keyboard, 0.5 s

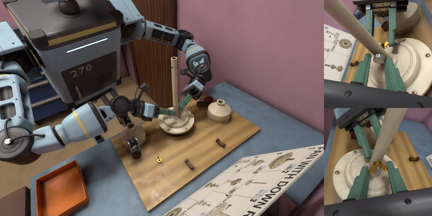R -3 466 500, 87 44 24, 45 -46 -77, 32. L 44 467 527, -59 33 -74, -34 73 60, 26. Base. Camera 575, -5 66 75, 100 7 0

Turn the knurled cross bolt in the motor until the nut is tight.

R> a1 x32 L> d1 r1 i14 j8 x1
